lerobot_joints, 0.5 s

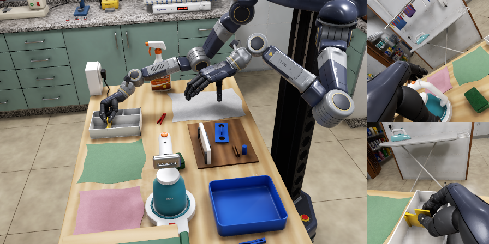R joints 48 41 -31 39 75 -34 -10, 654 -437 53, 49 53 -69, 78 -62 8, 0, tips 23 41 122, 23 53 125, 6 52 125, -10 43 56, -22 42 51. L joints 32 68 -68 112 38 -77 40, 511 33 323, 29 -12 -95, -85 42 -31, 96, tips 15 12 123, 21 -106 124, 4 -106 125, -13 -107 122, -28 -104 102. Torso joints 701. Base. Camera 1206 806 936, -51 -65 -57, -77 64 -4
{"right_j1.pos": 48.0, "right_j2.pos": 41.2, "right_j3.pos": -31.5, "right_j4.pos": 39.2, "right_j5.pos": 75.1, "right_j6.pos": -34.1, "right_j7.pos": -10.0, "right_grip.pos": 0, "right_thumb_x.pos": 23.2, "right_thumb_y.pos": 41.5, "right_thumb_z.pos": 122.5, "right_index_x.pos": 22.9, "right_index_y.pos": 53.0, "right_index_z.pos": 124.9, "right_middle_x.pos": 6.3, "right_middle_y.pos": 52.4, "right_middle_z.pos": 124.7, "right_ring_x.pos": -10.0, "right_ring_y.pos": 43.0, "right_ring_z.pos": 55.7, "right_little_x.pos": -21.8, "right_little_y.pos": 41.7, "right_little_z.pos": 50.7, "left_j1.pos": 32.3, "left_j2.pos": 67.5, "left_j3.pos": -67.9, "left_j4.pos": 112.5, "left_j5.pos": 37.6, "left_j6.pos": -77.1, "left_j7.pos": 40.4, "left_grip.pos": 100, "left_thumb_x.pos": 15.0, "left_thumb_y.pos": 12.0, "left_thumb_z.pos": 123.1, "left_index_x.pos": 21.1, "left_index_y.pos": -105.6, "left_index_z.pos": 124.2, "left_middle_x.pos": 4.0, "left_middle_y.pos": -106.2, "left_middle_z.pos": 125.3, "left_ring_x.pos": -12.6, "left_ring_y.pos": -106.9, "left_ring_z.pos": 121.5, "left_little_x.pos": -28.1, "left_little_y.pos": -104.4, "left_little_z.pos": 102.2, "t1.pos": 701.2, "forward.pos": 0.0, "left.pos": 0.0, "turn_left.pos": 0.0}

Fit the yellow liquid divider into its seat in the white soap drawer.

{"right_j1.pos": 45.2, "right_j2.pos": 42.2, "right_j3.pos": -29.8, "right_j4.pos": 32.6, "right_j5.pos": 78.8, "right_j6.pos": -32.7, "right_j7.pos": -15.4, "right_grip.pos": 0, "right_thumb_x.pos": 22.6, "right_thumb_y.pos": 80.8, "right_thumb_z.pos": 97.1, "right_index_x.pos": 18.5, "right_index_y.pos": 31.4, "right_index_z.pos": 113.4, "right_middle_x.pos": 4.5, "right_middle_y.pos": 31.5, "right_middle_z.pos": 111.3, "right_ring_x.pos": -10.3, "right_ring_y.pos": 42.4, "right_ring_z.pos": 56.0, "right_little_x.pos": -21.5, "right_little_y.pos": 41.7, "right_little_z.pos": 50.7, "left_j1.pos": 32.3, "left_j2.pos": 67.5, "left_j3.pos": -67.9, "left_j4.pos": 112.5, "left_j5.pos": 37.5, "left_j6.pos": -77.1, "left_j7.pos": 40.4, "left_grip.pos": 100, "left_thumb_x.pos": 15.0, "left_thumb_y.pos": 12.0, "left_thumb_z.pos": 123.1, "left_index_x.pos": 21.1, "left_index_y.pos": -105.6, "left_index_z.pos": 124.2, "left_middle_x.pos": 4.0, "left_middle_y.pos": -106.2, "left_middle_z.pos": 125.3, "left_ring_x.pos": -12.6, "left_ring_y.pos": -106.9, "left_ring_z.pos": 121.5, "left_little_x.pos": -28.1, "left_little_y.pos": -104.4, "left_little_z.pos": 102.2, "t1.pos": 699.9, "forward.pos": 0.1, "left.pos": 0.0, "turn_left.pos": 0.0}
